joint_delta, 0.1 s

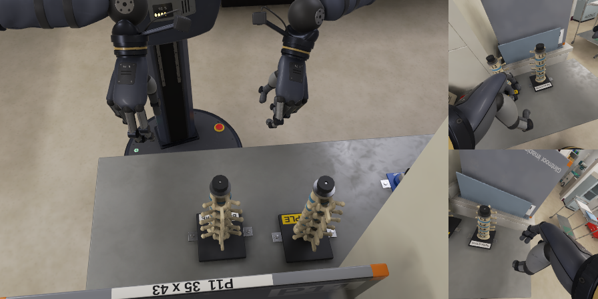R joints 124 41 -101 120 80 -90 111, 495 -140 289, 9 15 -98, 86 -51 0, 50, tips 15 14 125, 24 79 125, 6 80 125, -10 40 66, -21 39 60. L joints 91 56 -79 121 75 -61 68, 500 103 227, -7 -41 -91, -98 18 0, 31, tips 16 -15 108, 16 -79 108, 6 -44 74, -10 -40 66, -21 -39 59. Torso joints 675. Base. Camera 1014 -174 926, -53 19 -82, 33 94 1

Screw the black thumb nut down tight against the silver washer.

done
